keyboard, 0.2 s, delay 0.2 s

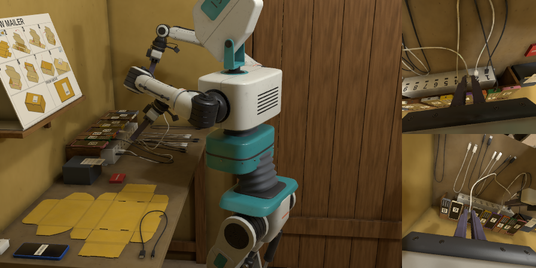R -262 419 2107, -34 94 -2, 4 -1 -100, 11. L -304 611 1872, -65 76 8, -12 0 -99, 15. Base. Camera 703, 0 31 95, 100 2 0

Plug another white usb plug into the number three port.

R> a4 r1 w3 e3 x11 L> a6 f11 w5 x15
